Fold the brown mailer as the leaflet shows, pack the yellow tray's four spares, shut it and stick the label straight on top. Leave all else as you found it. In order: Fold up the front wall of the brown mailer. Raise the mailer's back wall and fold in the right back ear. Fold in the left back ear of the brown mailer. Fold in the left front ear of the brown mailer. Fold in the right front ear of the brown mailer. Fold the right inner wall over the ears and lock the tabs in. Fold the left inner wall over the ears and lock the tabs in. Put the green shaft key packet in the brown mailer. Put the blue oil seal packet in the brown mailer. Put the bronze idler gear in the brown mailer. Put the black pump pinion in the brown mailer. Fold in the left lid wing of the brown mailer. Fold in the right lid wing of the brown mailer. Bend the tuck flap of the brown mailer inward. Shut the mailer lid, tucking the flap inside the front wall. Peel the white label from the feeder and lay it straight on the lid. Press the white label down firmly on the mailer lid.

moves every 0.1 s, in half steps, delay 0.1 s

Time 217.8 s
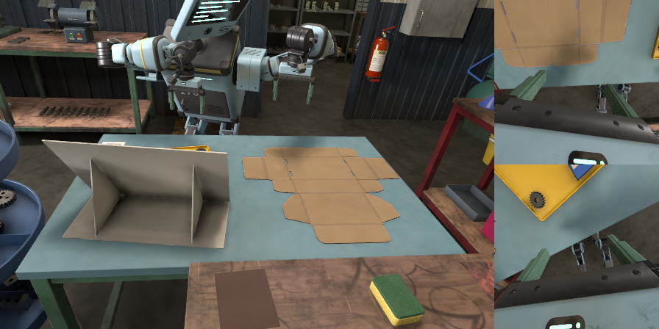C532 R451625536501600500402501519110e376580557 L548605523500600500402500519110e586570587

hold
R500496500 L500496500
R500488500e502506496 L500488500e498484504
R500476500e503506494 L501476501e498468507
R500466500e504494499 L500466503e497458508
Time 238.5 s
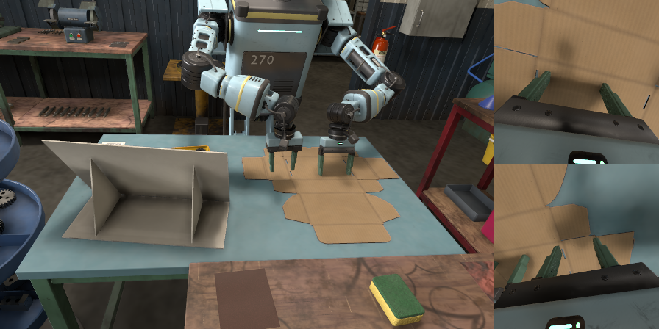C532 R539647469507600501401507489060e466573497 L587656484503595469400500491095e645594550

hold
R502502496500500500500
R503502497
R503502500500498500506
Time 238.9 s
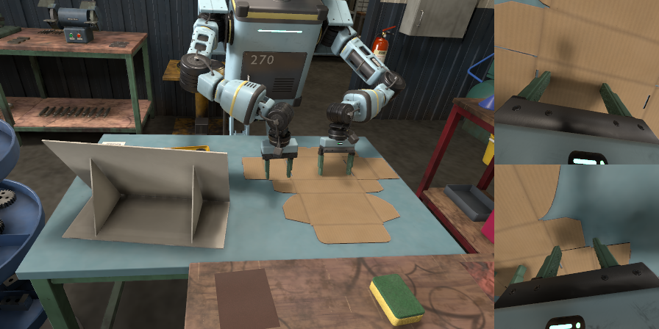C532 R536649465508600501401508491060e465576498 L587656484503595469400500491095e645594550

R505496517500486503500
R510490534498472504500
R512486543498464504500e499482496
R514486544500464506500
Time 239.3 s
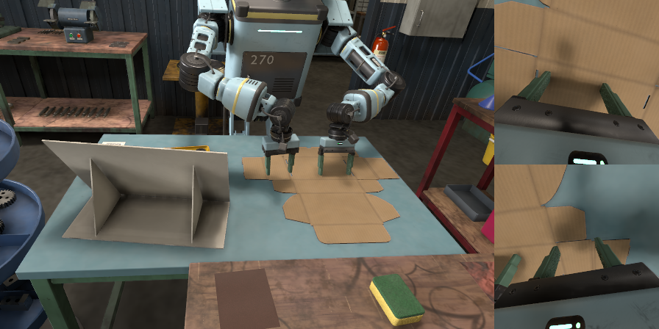C532 R537648470506600501402506480066e464575498 L587656484503595469400500491095e645594550

R512484543500466506500
R514488544500464506500
R514490544498464504500
R515494543498464504500
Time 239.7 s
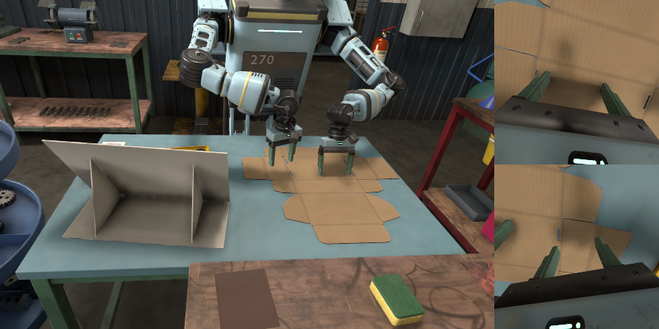C532 R540644482502600500413502452066e465572497 L587656484503595469400500491095e645594550

R516498545498464504500
R521504546499466501500
R522508545499466501500
R523510546499464501500e523498498
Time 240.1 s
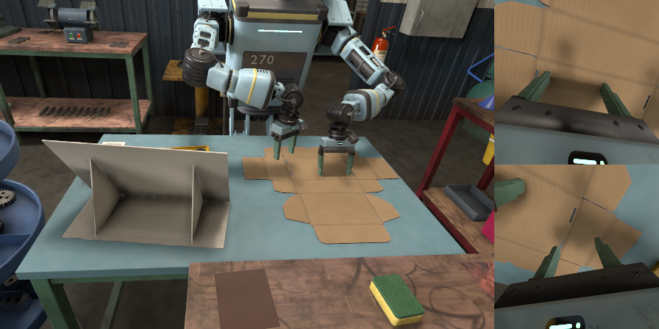C532 R543644492500600498428499430066e468571497 L587656484503595469400500491095e645594550

R523510546499464501500e526496498
R522510545499464501500
R522512545499464501500
R523512546500466500500
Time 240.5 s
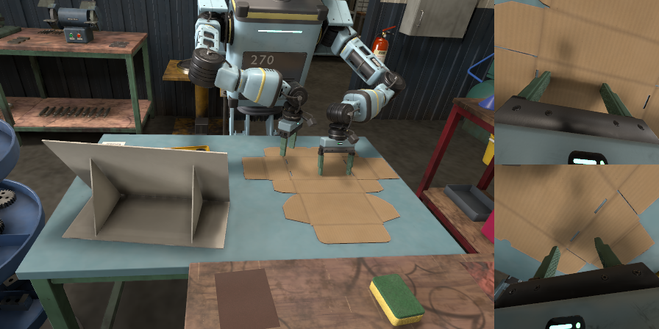C532 R548646503499600496450497413066e473571497 L587656484503595469400500491095e645594550

R523512546500466500500
R523512546499464501500
R523510546499464501500
R522510545499464501500
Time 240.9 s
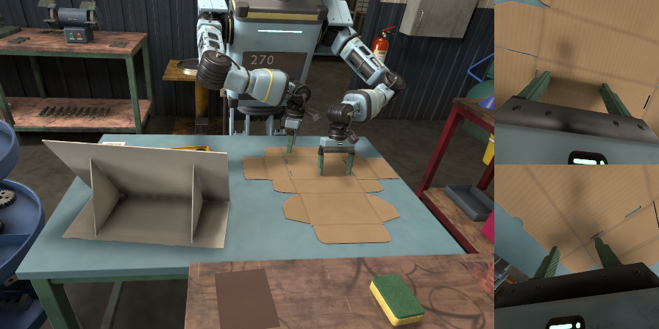C532 R552648514500600495475495403066e479572498 L587656484503595469400500491095e645594550

R521512543499464501500
R521516541499466501500e536500507
R520528528499472501500
R518540514500478500500
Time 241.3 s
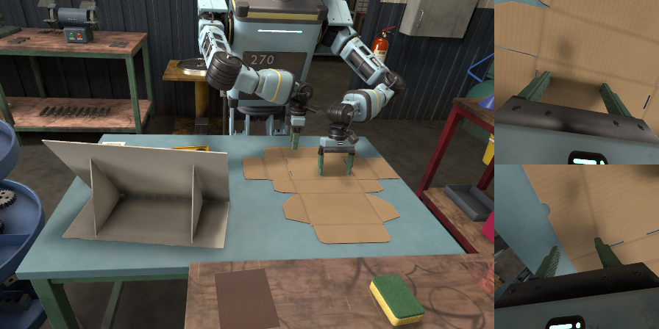C532 R557651524500600493502493400066e487573499 L587656484503595469400500491095e645594550

R511540503500488500500
R503528497500496500500
R502514496
hold
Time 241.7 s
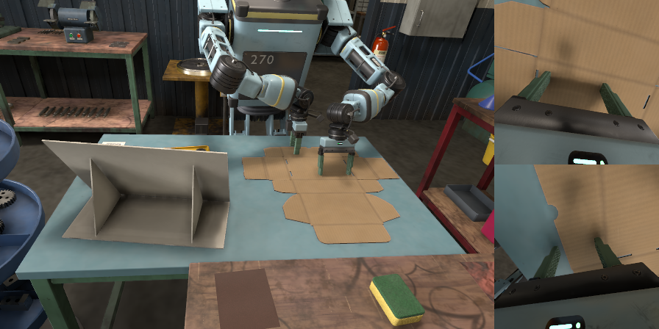C532 R558657525501600493510493401066e490576501 L587656484503595469400500491095e645594550

hold
R496508490500512500500
R494506484497520500500
R494506476497514500500
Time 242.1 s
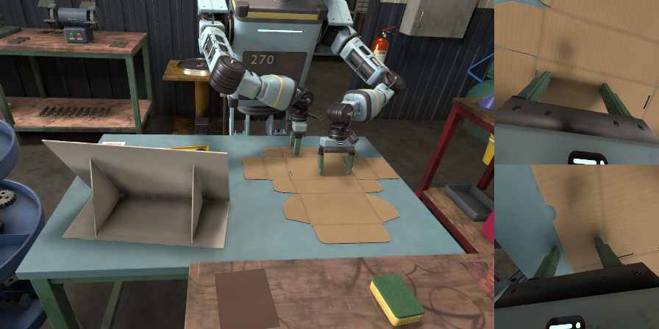C532 R558657525500600495507495400066e490577501 L587656484503595469400500491095e645594550

R499506469497506500500
R500506473
hold
hold
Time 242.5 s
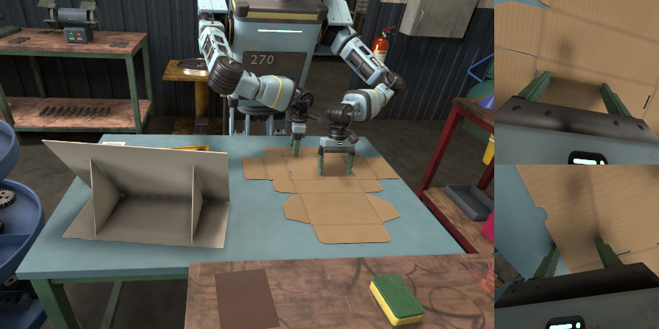C532 R557657523500600495501495400068e488577501 L587656484503595469400500491095e645594550

R506504483496492498500
R509504483496484498500
R509498483494488500500
R504492483
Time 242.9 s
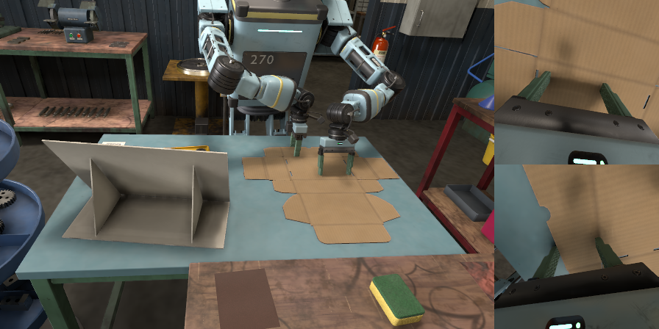C532 R558657523501600495509495401068e489577501 L587656484503595469400500491095e645594550

R501484483490506498500
R501476483486510497500
R498474483484514488500e485478489
R497476481483516475500e464482487
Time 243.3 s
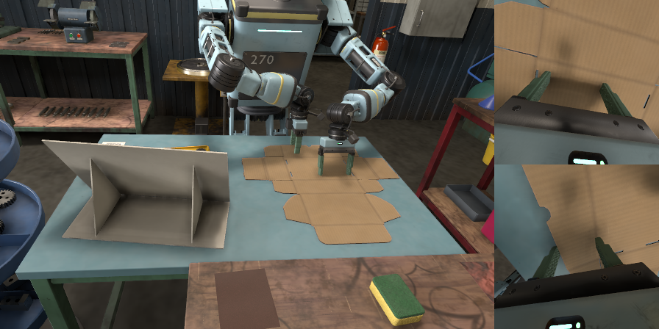C532 R558653522502599489507489401068e489575500 L587656483503595469400500491095e645594550

R497478481486510467500
R501476480489502464500
R509478483494486476500
R513480488498474491500
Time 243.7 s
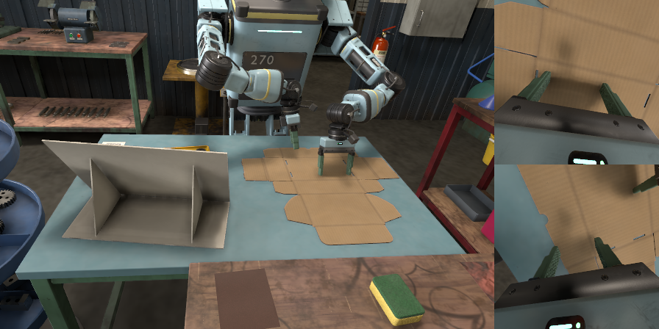C532 R557648519524595481500480402066e479573498 L587656483503595469400500490094e645594550

R511476479500482508500
R505478473499496520500
R504486483
R502496493500500506500
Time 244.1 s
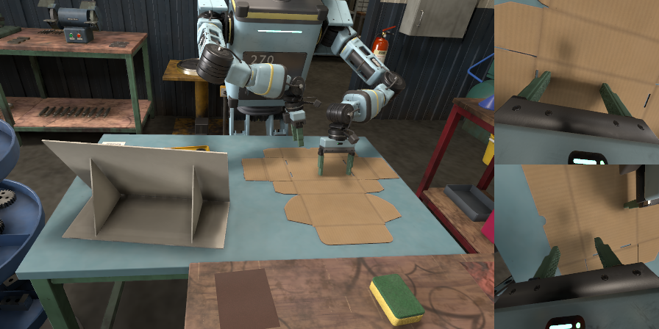C532 R560643516520596482511479403066e480567497 L587656483503595469400500490094e645594550

hold
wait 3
R500504494
hold
hold
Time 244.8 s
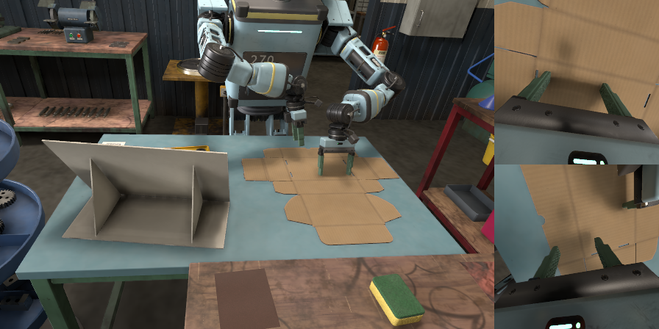C532 R559643516519596482511479403066e481566497 L587656483503595469400500490094e645594550

hold
R496506525504502510500
R492514551506504522500e548500508
R495534539505504523500
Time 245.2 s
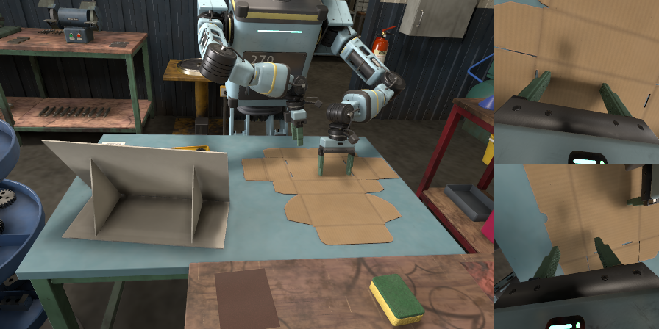C532 R558644519514598483511481402066e483567497 L587656483503595469400500490094e645594550

R500550511501504518500
R500546492501502510500
R501524477
R503496473496500501500
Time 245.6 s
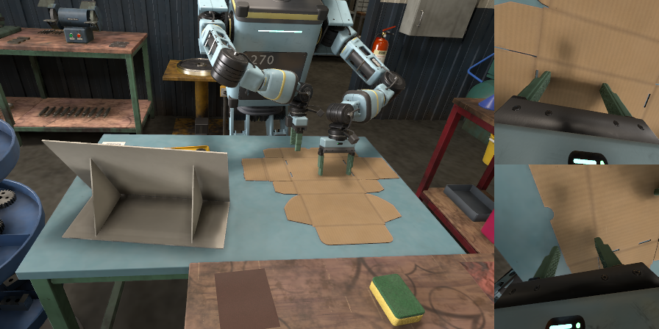C532 R558652522502599483511483402066e491570500 L587656483503595469400500490094e645594550

R504476475492500500500
R504468475
R503468473
R503470470
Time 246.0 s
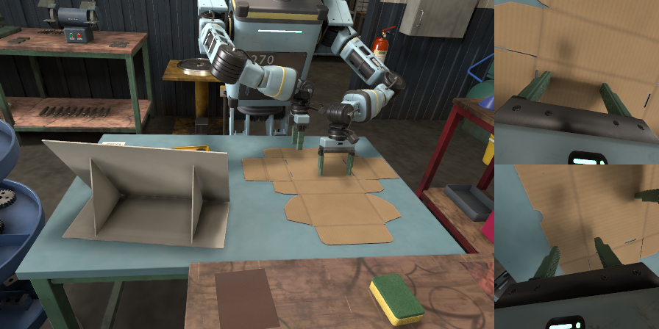C532 R558647516503598479511479403066e490568499 L587656483503595469400500490094e645594550

R503474468
R503478465504500502500
R504484463507500502500
R505494458513500502500e489492497
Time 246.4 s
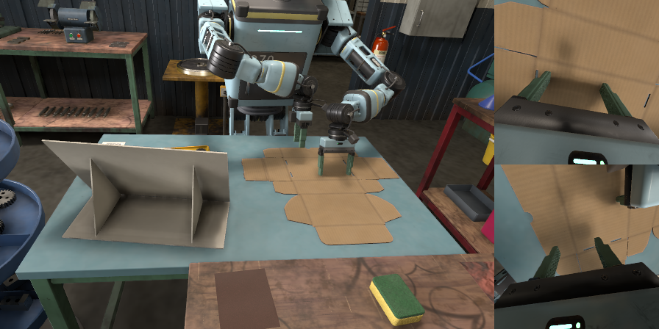C532 R559642511502598481511480403066e488564498 L587656483503595469400500490094e645594550

R505506452515500502500
R504510448514500501500
R502514449511502500500
R501520450507510502500
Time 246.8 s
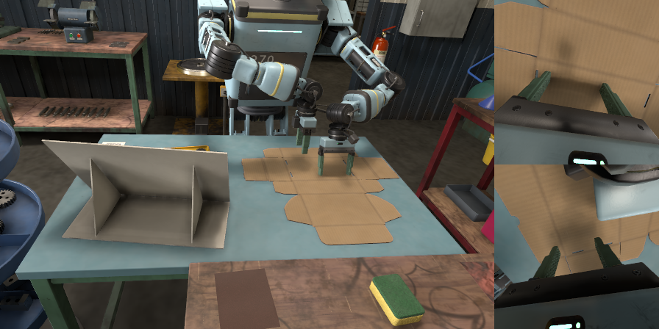C532 R560642500501600491511491401066e486564497 L587656483503595469400500490094e645594550

R496526455503518500500
R492534459500526500500
R487542465500530500500
R488548475500530500500
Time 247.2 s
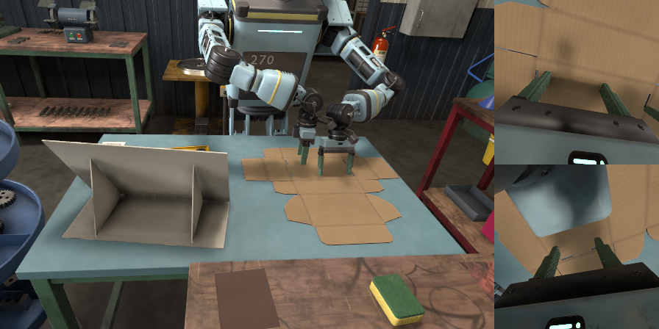C532 R559647492500600493499493400066e486568498 L587656483503595469400500490094e645594550

R488546484500530500500e501522504
R490530495500532500500e500510503
R491510502500536500500
R491502505500538500500
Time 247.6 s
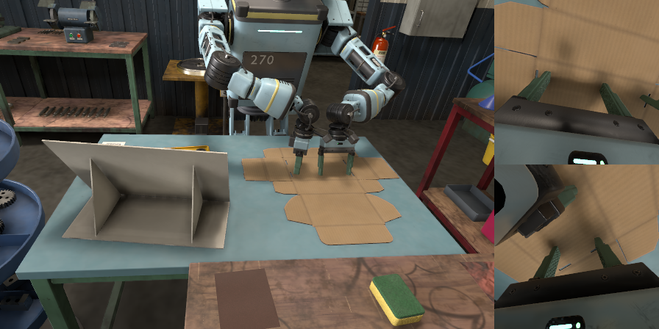C532 R556655489498600494472493404066e486573499 L587656483503595469400500490094e645594550

R493502507500538500500
R494502505500538500500
R493502504500538500500
R491502505500538500500
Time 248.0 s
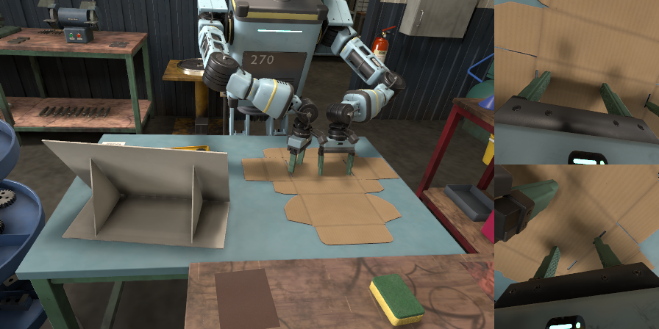C532 R555655490497600494445493416066e484574499 L587656483503595469400500490094e645594550

R493500507501536501500e496498498
R495482510501534501500
R497464511500532500500
R496456517500530500500
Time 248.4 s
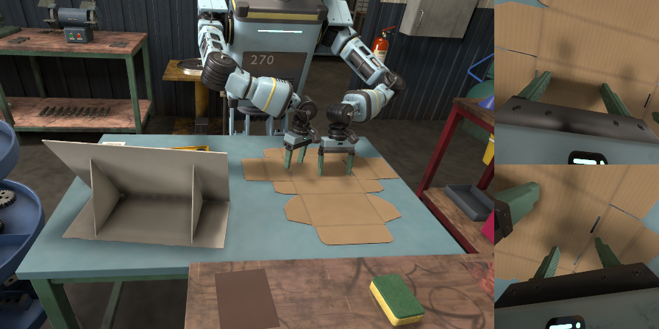C532 R553653492495600495427493432066e483573498 L587656483503595469400500490094e645594550

R496458522500528500500
R496460528500528500500
R497464532501526501500
R499464534501524501500e496480496
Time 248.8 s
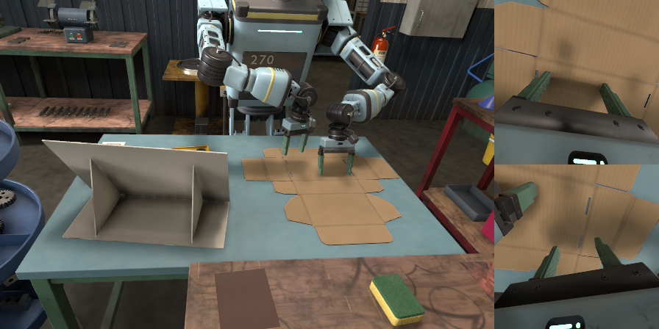C532 R552643499494600496413493452066e480569497 L587656483503595469400500490094e645594550

R500468530501524499494e496480496
R510474496503524492500
R515482457505524487500
R499498428506520489500
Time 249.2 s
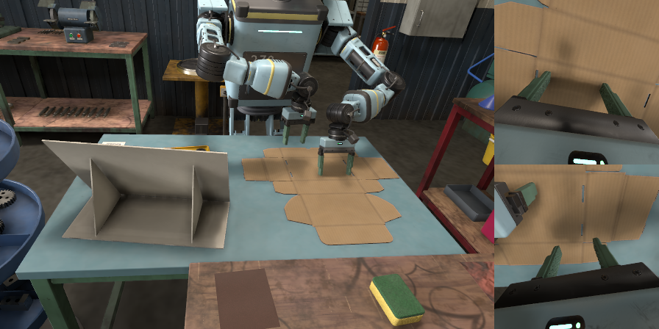C532 R553636501498600498405497469060e479566496 L587656483503595469400500490094e645594550

R477512415505514493500
R463518409502512496500
R463522409500510497500
R461532416499510496500e476510503
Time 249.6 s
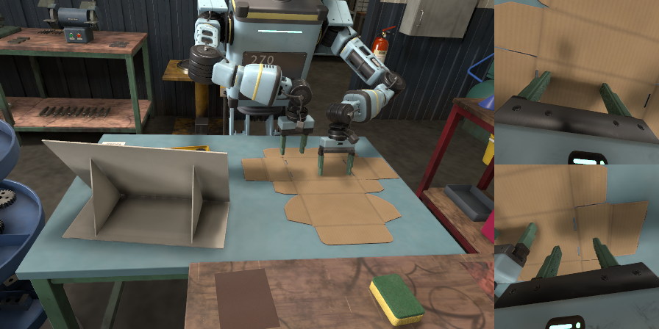C532 R548638483503600501402503480060e472568496 L587656483503595469400500490094e645594550

R458544422500510494500e476516503
R458552425502510493500e480524505
R460554433502510496500
R476530456500506497500
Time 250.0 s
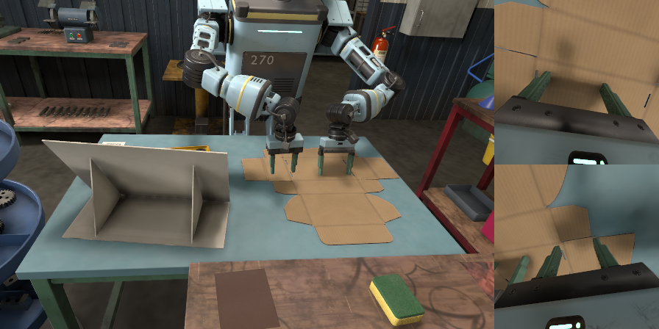C532 R539647467507600501401507487060e468572497 L587656483503595469400500490094e645594550

hold
hold
R501502499
R501502501499498501506
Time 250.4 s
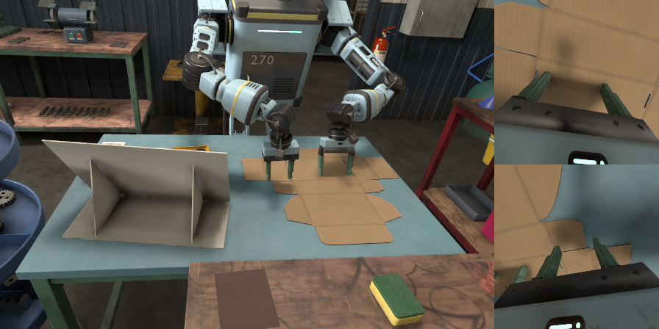C532 R537649463508600501401508489060e467574497 L587656483503595469400500490094e645594550

R505496517499486501500
R508488536498472504500
R509484546500464506500
R512486546500464506500
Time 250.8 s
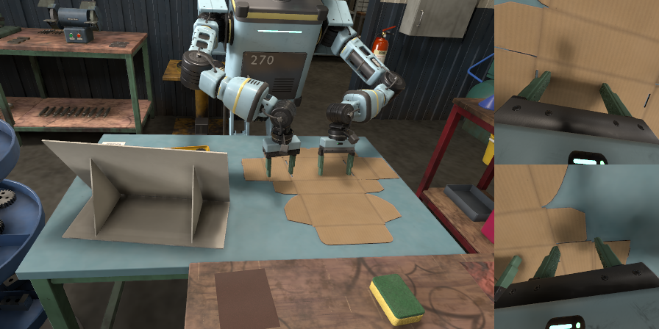C532 R538647469506600501403506475066e466573497 L587656483503595469400500490094e645594550

R512486546500466506500
R512486546498464504500
R512490546498464504500e506484497
R513494547498466504500
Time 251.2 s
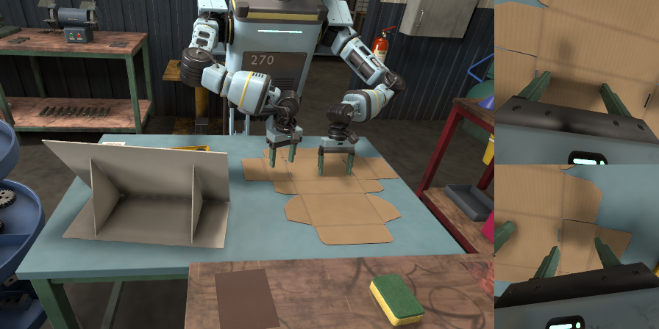C532 R540644480502600500414502450066e466571497 L587656483503595469400500490094e645594550

R518498546498466504500
R518504546500464503500
R521508546499464501500
R522510548499464501500
